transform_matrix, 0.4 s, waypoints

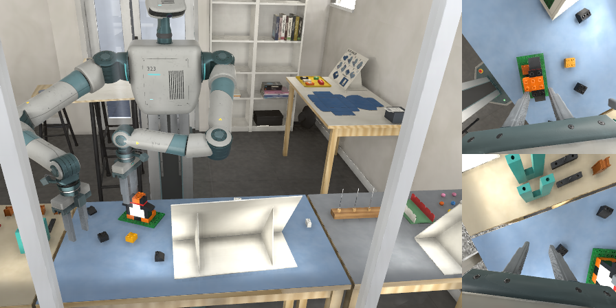R 605 -318 85, 0 1 -100, -86 51 1, 52. L 425 -157 102, 0 0 -100, 90 -44 0, 49. Base. Camera 1714 17 934, -88 15 -45, 15 99 3
right matrix: -0.506 -0.863 -0.002 0.605 -0.863 0.506 0.012 -0.318 -0.009 0.007 -1.000 0.085; gripper: 0.052
left matrix: 0.442 0.897 0.002 0.425 0.897 -0.442 0.003 -0.157 0.004 0.001 -1.000 0.102; gripper: 0.049
base: 0.000 0.000 0.000

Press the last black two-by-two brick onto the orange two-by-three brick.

right matrix: -0.521 -0.854 0.000 0.604 -0.854 0.521 0.004 -0.317 -0.004 0.002 -1.000 0.084
left matrix: 0.446 0.895 -0.003 0.426 0.895 -0.446 -0.001 -0.153 -0.002 -0.002 -1.000 0.126
